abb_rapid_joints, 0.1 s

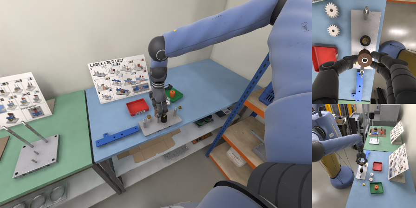R joints 115 42 -118 127 -70 8 -16, 608 -199 134, 0 1 -100, -99 -13 0, 33, tips 0 -28 177, 15 28 178, -15 28 178. Torso joints 703. Base. Camera 134 -32 673, 68 -22 -70, -32 -95 0
MoveAbsJ [115.1,41.7,-118.1,127.0,-70.2,8.1,-15.6], vmax, fine, tool0;
g_MoveTo 33.4;
Set_thumb [0.0,-28.2,176.6];
Set_index [15.2,27.9,178.1];
Set_middle [-15.2,27.5,178.2];
Set_torso [703.5];
Set_base [0.0,0.0,0.0];

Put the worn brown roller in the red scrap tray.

MoveAbsJ [116.0,41.8,-117.4,127.0,-71.0,9.5,-15.6], vmax, fine, tool0;
g_MoveTo 17.7;
Set_thumb [0.0,-20.6,174.6];
Set_index [15.2,21.2,176.3];
Set_middle [-15.2,22.0,176.9];
